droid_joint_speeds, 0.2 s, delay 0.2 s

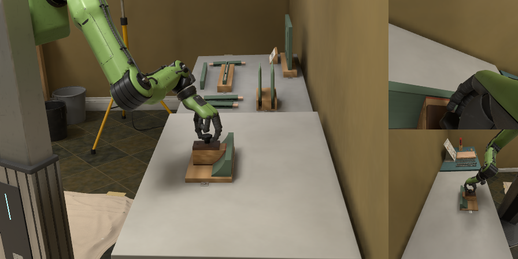R joints -21 38 113 -99 106, 290 -434 105, 0 0 -100, -7 -100 0, 35, tips 13 21 124, 24 72 126, 6 71 125, -10 43 56. Torso joints 892. Base. Camera -1076 -1287 771, 78 51 -37, 53 -84 -5

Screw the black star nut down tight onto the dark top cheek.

[-0.89, 0.92, -0.05, 1.90, -0.50, 0.62, 0.000, 0.000, 0.000, 0.000, 0.000, 0.000, 0.000, 0.000, 0.000, 0.000, 0.000, 0.000, 0.000, 0.000, 0.000, 0.00]
